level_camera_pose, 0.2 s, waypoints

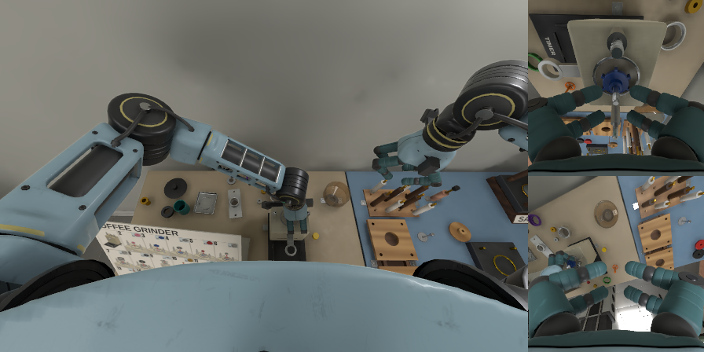R 297 398 213, -1 100 0, 94 1 -35, 19, tips 19 -18 109, 19 18 109, -19 18 109, -19 -18 109. L 103 615 183, 18 98 -1, 0 1 100, 29, tips 19 23 110, 19 -23 109, -19 -22 108, -19 22 109. Base. Head 0 62. Camera 1523, 0 88 47, 100 0 0
R574599303499600500594501465019t500500500i500500500m500500500r500500500 L526654296518598499500501600029t500500500i500500500m500500500r500500500 B500500500 E500500

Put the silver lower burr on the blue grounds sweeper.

R574599303499600500594501465020i500501500 L526645296518598499500501600029m500499501
